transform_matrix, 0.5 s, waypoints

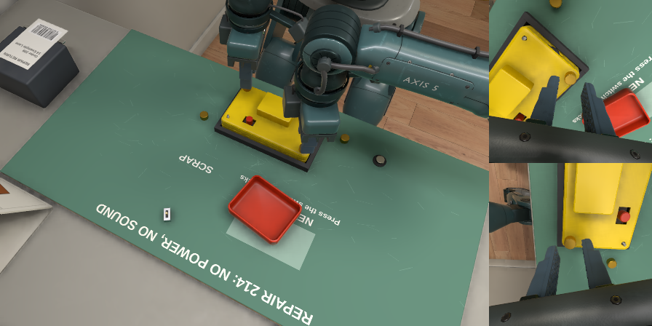R 332 -76 85, 1 0 -100, 96 28 1, 28. L 408 70 86, 0 1 -100, 88 48 0, 28. Base. Camera 756 134 617, -43 -22 -88, -46 89 0
right matrix: -0.275 0.961 0.012 0.332 0.961 0.275 0.004 -0.076 0.000 0.012 -1.000 0.085; gripper: 0.028
left matrix: -0.483 0.876 -0.005 0.408 0.876 0.483 0.007 0.070 0.009 -0.001 -1.000 0.086; gripper: 0.028
base: 0.000 0.000 0.000

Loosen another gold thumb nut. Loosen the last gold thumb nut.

right matrix: -0.153 0.988 0.004 0.332 0.988 0.153 0.006 -0.077 0.005 0.005 -1.000 0.059; gripper: 0.020
left matrix: -0.408 0.913 0.002 0.408 0.913 0.408 -0.003 0.069 -0.003 0.000 -1.000 0.060; gripper: 0.021
